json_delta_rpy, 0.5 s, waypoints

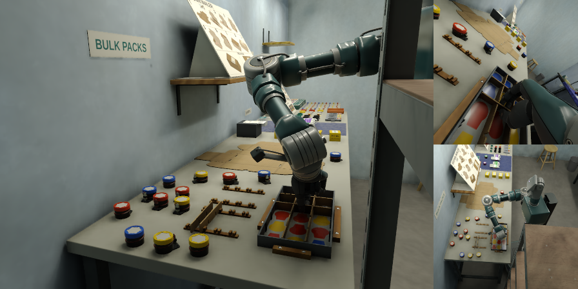R 303 -26 23, -5 -11 -99, -26 -96 12, 4, tips 15 37 123, 24 56 125, 6 56 124, -10 43 56, -22 42 51. Base. Camera 427 739 367, 11 -97 -23, -99 -11 -3

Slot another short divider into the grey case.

{"arm": {"position": {"x": 28.6, "y": 6.8, "z": 41.2}, "rotation": {"roll": 1.9, "pitch": -0.9, "yaw": -11.8}, "grip": 0.12, "thumb": {"thumb_x": 0.0, "thumb_y": -4.3, "thumb_z": 0.6}, "index": {"index_x": -0.1, "index_y": 4.6, "index_z": 0.1}, "middle": {"middle_x": 0.0, "middle_y": 3.5, "middle_z": 0.5}, "ring": {"ring_x": 0.1, "ring_y": -1.8, "ring_z": 8.3}, "little": {"little_x": 0.1, "little_y": -1.7, "little_z": 6.8}}, "base": {"forward": 0.1, "left": 0.0, "turn_left": 0.0}}
